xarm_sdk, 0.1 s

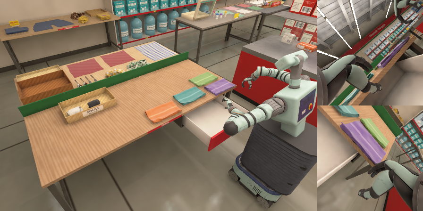R 477 -114 830, -18 0 -98, 98 -1 -18, 48, tips 12 9 104, 18 69 105, 3 70 105. L 463 192 784, 67 -27 -69, -64 25 -72, 48, tips 13 -9 105, 17 -70 105, 3 -69 105. Base. Camera -214 1388 1814, 62 -45 -64, -59 -81 0
right.set_servo_cartesian([477.3, -113.7, 830.1, -169.3, 0.2, 89.7])
right.set_gripper_position(502)
right.move_thumb(12.4, 9.4, 104.3)
right.move_index(17.9, 69.5, 105.2)
right.move_middle(3.4, 69.7, 105.2)
left.set_servo_cartesian([462.8, 191.8, 784.4, -133.5, -0.5, -111.4])
left.set_gripper_position(503)
left.move_thumb(13.0, -9.2, 104.6)
left.move_index(17.4, -69.5, 105.4)
left.move_middle(2.9, -69.4, 105.0)
base.move(0.0, 0.0, 0.0)

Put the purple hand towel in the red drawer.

right.set_servo_cartesian([487.0, -115.2, 828.5, -172.3, 0.1, 89.8])
right.set_gripper_position(505)
right.move_thumb(12.5, 9.2, 104.3)
right.move_index(17.9, 69.6, 105.2)
right.move_middle(3.4, 69.8, 105.1)
left.set_servo_cartesian([481.8, 173.9, 789.4, -140.8, -1.3, -108.0])
left.set_gripper_position(501)
left.move_thumb(13.0, -9.7, 104.6)
left.move_index(17.4, -68.8, 105.4)
left.move_middle(3.0, -69.1, 105.0)
base.move(0.1, 0.0, 0.0)
